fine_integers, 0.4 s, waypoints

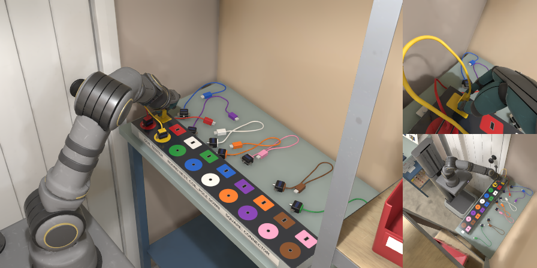R 499 258 923, -1 37 -93, 100 4 1, 4, tips 13 28 105, 14 51 106, 5 37 53. Base. Camera -155 -722 1838, 48 59 -65, 78 -62 1
49882,25799,92316,-19675,-20623,-3904,359,1268,2817,10497,1382,5136,10582,548,3735,5323,0,0,0

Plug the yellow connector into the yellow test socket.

49725,25924,92316,-20488,-20882,-3547,0,1345,5230,9494,1688,2830,9570,542,3765,5400,0,9,5
